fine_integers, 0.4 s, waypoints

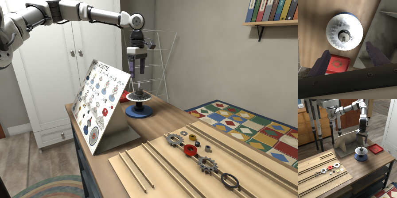R 736 62 217, 0 -1 -100, -89 -45 0, 82. Base. Camera 344 -548 377, 56 74 -38, 80 -60 3
73579,6187,21670,26726,-16416,37,8173,0,0,0

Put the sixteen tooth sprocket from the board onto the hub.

72648,-8448,18730,25405,-18365,17,8173,-15,12,-1
